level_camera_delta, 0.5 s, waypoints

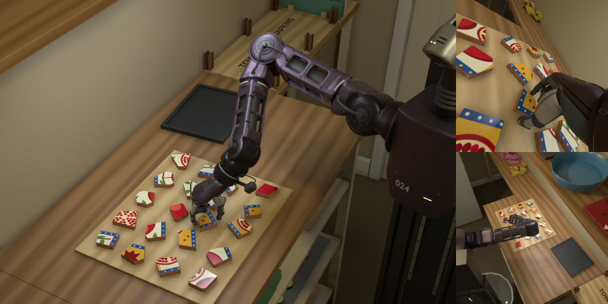R -47 1111 1193, 0 100 -1, -96 0 -28, 32, tips 13 9 105, 13 70 105, 5 36 63, -9 34 55, -18 32 50. Base. Camera 1138, 0 60 80, 100 -1 0

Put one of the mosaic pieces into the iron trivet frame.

R500502500500500500488t500507500i500491500m501500500r500500501l500500500 B500500500
